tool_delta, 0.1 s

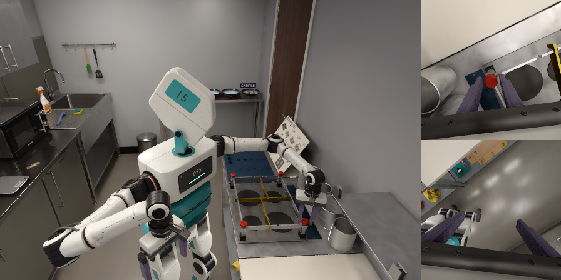R -141 736 524, 0 100 0, -66 0 -75, 128. L 452 935 909, 0 100 0, -97 -1 24, 41. Base. Camera 1046, 0 47 88, 100 1 0

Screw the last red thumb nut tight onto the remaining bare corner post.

R500500500 L500500500500500446500 B500500500
